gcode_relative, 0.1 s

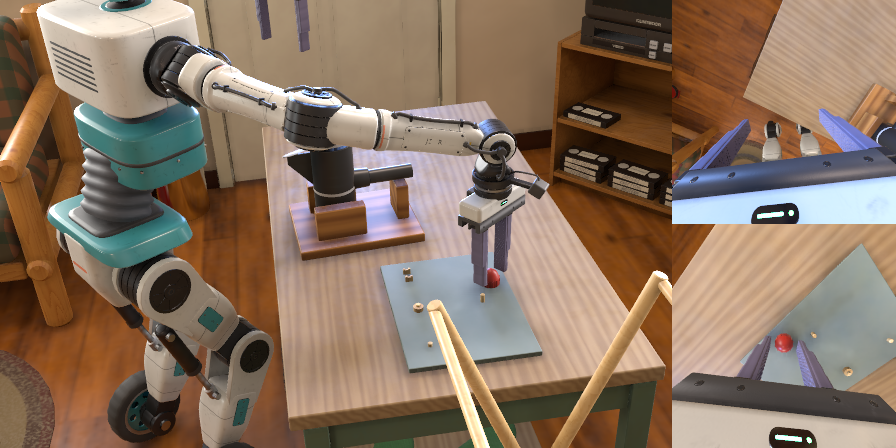R 298 -731 37, 0 0 -100, -100 -3 0, 49. L 441 -11 280, 0 0 -100, 0 -100 0, 128. Base. Camera -701 -1515 924, 54 66 -52, 74 -67 -8

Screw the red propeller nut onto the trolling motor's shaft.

T1 G91 G1 X-0.2 Y0.2 Z-3.6
